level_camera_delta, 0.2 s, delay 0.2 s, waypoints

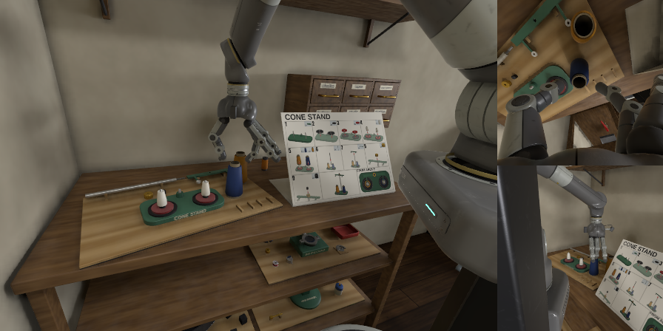R -26 242 675, 0 100 0, 99 0 -13, 57, tips 0 -41 176, 30 125 157, 0 39 178, -30 123 159. Base. Camera 1170, 2 38 93, 100 -5 0

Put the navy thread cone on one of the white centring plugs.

R500536500502500500490t500505500i500500500m500495500r500503498 B500500500
